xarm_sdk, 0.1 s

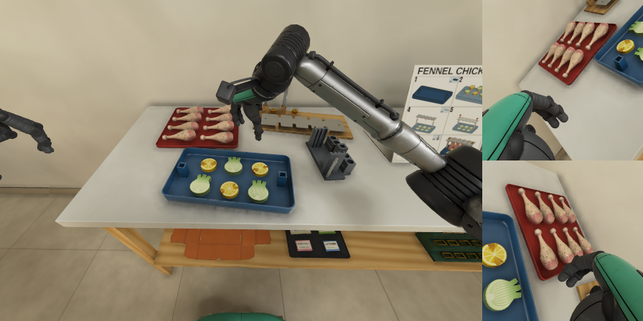R 556 -18 162, 9 -12 -99, 82 57 0, 68, tips 15 5 124, 23 88 125, 7 89 126, -10 40 66, -22 39 59. L 392 408 204, 1 0 -100, -94 34 -1, 64, tips 15 -7 124, 24 -86 126, 6 -86 126, -10 -40 66, -21 -39 59. Base. Head 0 34. Camera 167 0 427, 71 0 -71, 0 -100 0
right.set_servo_cartesian([556.2, -18.2, 161.5, 179.8, 8.8, 124.5])
right.set_gripper_position(603)
right.move_thumb(14.9, 5.2, 124.5)
right.move_index(23.3, 88.0, 125.3)
right.move_middle(6.9, 88.6, 125.7)
right.move_ring(-9.7, 40.1, 65.5)
right.move_little(-21.5, 39.3, 59.4)
left.set_servo_cartesian([392.1, 408.5, 204.1, -179.5, 0.1, -110.1])
left.set_gripper_position(567)
left.move_thumb(15.0, -7.1, 124.5)
left.move_index(23.6, -86.0, 125.8)
left.move_middle(6.4, -86.4, 125.7)
left.move_ring(-10.3, -40.0, 66.0)
left.move_little(-21.3, -39.2, 59.5)
base.move(0.0, 0.0, 0.0)
head.move(0.1, 34.5)

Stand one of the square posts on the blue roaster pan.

right.set_servo_cartesian([586.1, -65.8, 178.1, 179.5, 7.3, 116.5])
right.move_index(23.4, 88.1, 125.2)
right.move_middle(6.9, 88.8, 125.7)
right.move_ring(-9.7, 40.1, 65.7)
right.move_little(-21.3, 39.5, 59.5)
left.set_servo_cartesian([392.1, 408.6, 204.2, -179.5, 0.2, -110.1])
left.set_gripper_position(568)
left.move_thumb(14.8, -7.7, 124.4)
left.move_ring(-10.4, -40.1, 66.2)
left.move_little(-20.7, -39.2, 58.6)
base.move(0.0, 0.2, 0.0)
head.move(0.0, 34.4)
